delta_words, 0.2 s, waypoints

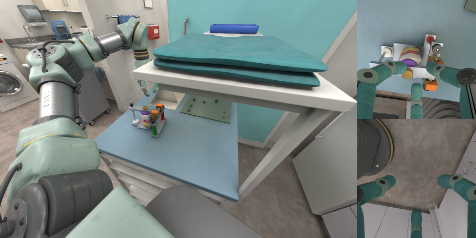R 482 426 -160, 0 100 0, 81 0 -59, 70, tips 0 -43 147, 38 22 147, -37 21 147. L -147 284 549, 4 100 -4, 91 -2 42, 34, tips 0 25 147, 22 -13 147, -21 -12 146. Base. Head 34 40. Camera 482, 0 65 76, 100 0 0

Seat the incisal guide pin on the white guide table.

R right 0 tipaway 0 close 1t500500500i499500499m500499500 L left 60 down 10 ccw 1 tipleft 1 close 1t500500500i500500500m500500500 B501500500 E497501
